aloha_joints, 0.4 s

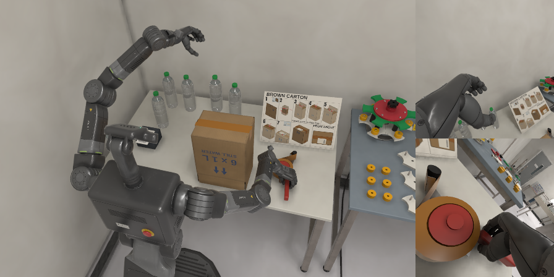R joints 41 32 -39 50 6 -80 90, 524 -499 764, -7 -7 -99, 19 -98 6, 16, tips 13 29 124, 21 61 125, 5 60 126, -11 59 121, -29 58 110. L joints 126 9 -82 52 87 -61 52, 602 -52 1477, 31 -48 -82, -92 6 -38, 58, tips 15 -10 124, 21 -83 125, 4 -84 125, -12 -85 121, -27 -83 111. Torso joints 357. Base. Camera -554 -508 2228, 64 25 -73, 30 -95 -7
[2.196, 0.157, -1.426, 0.915, 1.518, -1.059, 0.907, 0.60, 0.015, -0.010, 0.124, 0.021, -0.083, 0.125, 0.004, -0.084, 0.125, -0.012, -0.085, 0.121, -0.027, -0.083, 0.111, 0.721, 0.560, -0.675, 0.864, 0.108, -1.389, 1.568, 0.17, 0.013, 0.029, 0.124, 0.021, 0.061, 0.125, 0.005, 0.060, 0.126, -0.011, 0.059, 0.121, -0.029, 0.058, 0.110, 0.357, 0.000, 0.000, 0.000]

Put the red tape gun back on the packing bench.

[2.196, 0.155, -1.426, 0.912, 1.518, -1.059, 0.905, 0.61, 0.015, -0.010, 0.124, 0.021, -0.083, 0.125, 0.004, -0.084, 0.125, -0.012, -0.084, 0.121, -0.027, -0.086, 0.109, 0.725, 0.554, -0.679, 0.851, 0.102, -1.387, 1.570, 0.19, 0.013, 0.028, 0.124, 0.021, 0.062, 0.125, 0.004, 0.061, 0.126, -0.011, 0.060, 0.121, -0.029, 0.059, 0.110, 0.357, 0.000, 0.000, 0.000]
